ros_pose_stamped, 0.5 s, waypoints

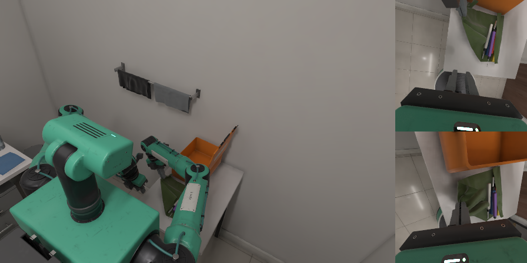R 569 134 67, 1 -41 -91, 1 -91 41, 2. L 376 123 162, 24 -13 -96, 0 -99 14, 20. Base. Camera -138 -368 1063, 72 33 -61, 49 -87 10
right_pose: {position: {x: 0.5686, y: 0.1339, z: 0.0670}, orientation: {x: 0.978, y: 0.006, z: 0.002, w: 0.209}}
right_gripper: {position: 0.0019}
left_pose: {position: {x: 0.3760, y: 0.1225, z: 0.1623}, orientation: {x: 0.990, y: 0.009, z: 0.122, w: 0.067}}
left_gripper: {position: 0.0202}
base: {forward: 0.0000, left: 0.0000, turn_left: 0.000}

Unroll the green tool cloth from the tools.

right_pose: {position: {x: 0.5687, y: 0.1379, z: 0.0605}, orientation: {x: 0.977, y: 0.007, z: 0.003, w: 0.213}}
right_gripper: {position: 0.0029}
left_pose: {position: {x: 0.3761, y: 0.1221, z: 0.1624}, orientation: {x: 0.990, y: 0.009, z: 0.122, w: 0.068}}
